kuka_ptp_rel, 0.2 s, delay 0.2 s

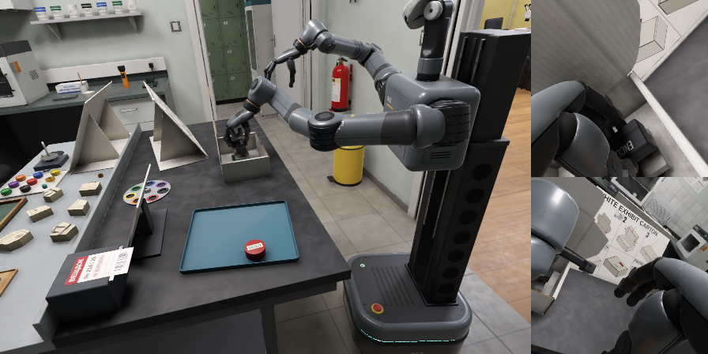R joints -18 103 50 133 86 -71 51, 489 -290 247, 20 0 -98, 98 0 20, 73, tips 17 2 124, 28 91 125, 6 92 125, -17 92 121. L joints 87 10 -66 67 45 -91 83, 660 -129 67, 0 1 -100, -97 -24 0, 31, tips 16 -23 123, 26 -71 124, 6 -71 124, -13 -42 56. Torso joints 511. Base. Camera 498 936 500, 6 -87 -48, -100 -2 -8

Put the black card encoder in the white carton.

R: GRIP(72.9)
L: PTP_REL {A1 -0.01, A2 -0.08, A3 -0.03, A4 -0.12, A5 -0.03, A6 0.07, A7 0.00}
L: GRIP(30.1)
L: SET_thumb({thumb_x -1.0, thumb_y 13.1, thumb_z 3.0})
L: SET_index({index_x 0.0, index_y -7.1, index_z 1.0})
L: SET_middle({middle_x 0.0, middle_y -6.1, middle_z 2.0})
L: SET_ring({ring_x 0.0, ring_y 1.8, ring_z -0.1})
